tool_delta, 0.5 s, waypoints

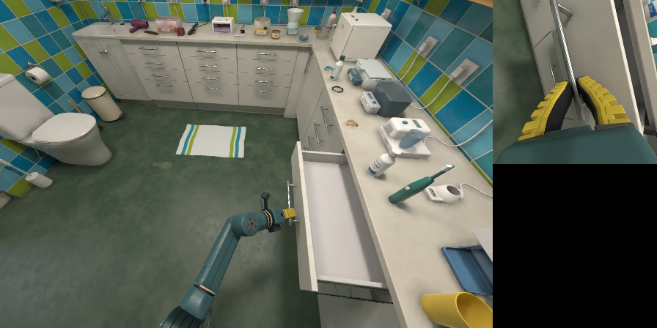R 179 660 233, 78 52 34, 57 -82 -6, 8. Base. Head 64 54. Camera 1418, 0 81 59, 100 0 0

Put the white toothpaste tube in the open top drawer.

R500500500500500500543 B500500500
